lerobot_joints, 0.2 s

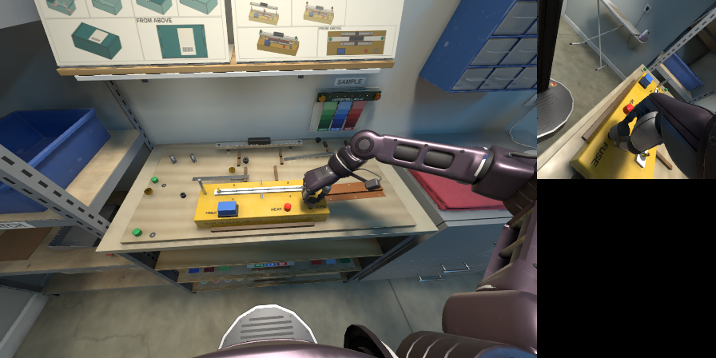R joints 97 61 -107 110 121 -55 -59, 414 -154 115, 0 0 -100, -8 100 0, 11, tips 12 23 105, 13 56 106, 5 37 59, -8 35 52, -18 34 47. Torso joints 684. Base. Camera 129 -8 542, 66 -4 -75, -7 -100 0
{"j1.pos": 96.6, "j2.pos": 61.3, "j3.pos": -106.8, "j4.pos": 110.2, "j5.pos": 120.6, "j6.pos": -55.4, "j7.pos": -58.8, "grip.pos": 14, "thumb_x.pos": 12.2, "thumb_y.pos": 23.2, "thumb_z.pos": 105.2, "index_x.pos": 13.4, "index_y.pos": 55.9, "index_z.pos": 105.9, "middle_x.pos": 5.5, "middle_y.pos": 37.4, "middle_z.pos": 59.1, "ring_x.pos": -8.1, "ring_y.pos": 34.6, "ring_z.pos": 52.5, "little_x.pos": -18.3, "little_y.pos": 34.2, "little_z.pos": 47.4, "t1.pos": 683.7, "forward.pos": 0.0, "left.pos": 0.0, "turn_left.pos": 0.0}

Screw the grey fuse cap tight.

{"j1.pos": 96.6, "j2.pos": 61.4, "j3.pos": -106.9, "j4.pos": 110.4, "j5.pos": 120.6, "j6.pos": -55.5, "j7.pos": -58.6, "grip.pos": 17, "thumb_x.pos": 15.2, "thumb_y.pos": 20.2, "thumb_z.pos": 104.2, "index_x.pos": 11.4, "index_y.pos": 59.9, "index_z.pos": 105.9, "middle_x.pos": 5.4, "middle_y.pos": 37.4, "middle_z.pos": 59.1, "ring_x.pos": -8.1, "ring_y.pos": 34.6, "ring_z.pos": 52.6, "little_x.pos": -18.1, "little_y.pos": 34.2, "little_z.pos": 47.4, "t1.pos": 683.7, "forward.pos": 0.0, "left.pos": 0.2, "turn_left.pos": 0.0}
